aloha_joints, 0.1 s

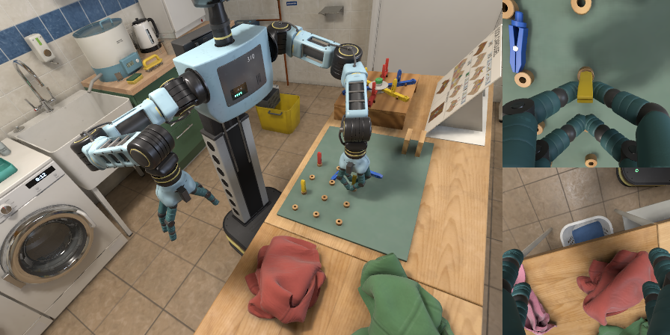R joints -51 84 69 114 -86 107 110, 361 -441 257, 0 0 -100, 0 100 0, 112, tips 19 -66 131, 19 66 131, -19 66 131, -19 -66 131. L joints 78 11 -93 67 -99 80 68, 528 28 61, 0 1 -100, 98 20 0, 5, tips 19 10 129, 19 -11 130, -19 -5 130, -19 4 130. Torso joints 728. Base. Camera 840 -543 776, -62 40 -68, 68 71 -19
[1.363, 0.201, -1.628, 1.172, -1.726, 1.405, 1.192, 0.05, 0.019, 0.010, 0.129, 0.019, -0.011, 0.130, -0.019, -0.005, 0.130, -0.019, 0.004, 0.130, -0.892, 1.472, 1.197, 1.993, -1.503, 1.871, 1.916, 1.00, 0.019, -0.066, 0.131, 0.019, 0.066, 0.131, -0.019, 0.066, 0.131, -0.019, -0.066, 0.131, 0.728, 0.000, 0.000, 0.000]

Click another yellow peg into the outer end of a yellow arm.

[1.364, 0.201, -1.628, 1.172, -1.726, 1.405, 1.191, 0.00, 0.019, -0.016, 0.113, 0.019, 0.028, 0.100, -0.019, 0.034, 0.097, -0.019, -0.035, 0.096, -0.892, 1.472, 1.197, 1.993, -1.503, 1.871, 1.916, 1.00, 0.019, -0.066, 0.131, 0.019, 0.066, 0.131, -0.019, 0.066, 0.131, -0.019, -0.066, 0.131, 0.728, 0.000, 0.000, 0.000]
